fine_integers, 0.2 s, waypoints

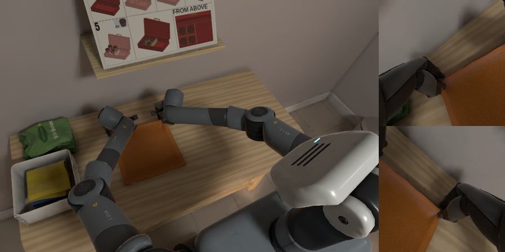R 709 -70 806, -18 1 -98, 98 -1 -18, 0, tips 13 38 124, 24 50 125, 6 53 126, -13 47 121. L 718 144 810, -17 0 -99, -99 1 17, 0, tips 16 -45 121, 24 -57 125, 6 -55 123, -13 -51 121. Base. Camera 66 227 1757, 48 -34 -81, -46 -88 10
70852,-6997,80593,-21377,-21128,1876,0,1327,3799,12440,2374,5026,12487,560,5265,12649,-1260,4734,12052,71771,14419,80960,21249,-21417,-1765,0,1632,-4462,12100,2435,-5662,12472,560,-5528,12308,-1294,-5123,12115,0,0,0

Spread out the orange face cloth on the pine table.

71375,-7024,80185,-21378,-21121,1886,18,2243,7889,10285,2201,2778,11419,560,3748,11857,-1262,4783,12049,72246,14424,80605,21244,-21441,-1767,0,2162,-7221,10585,2238,-3491,11459,560,-4772,11973,-1302,-5116,12117,0,0,-1
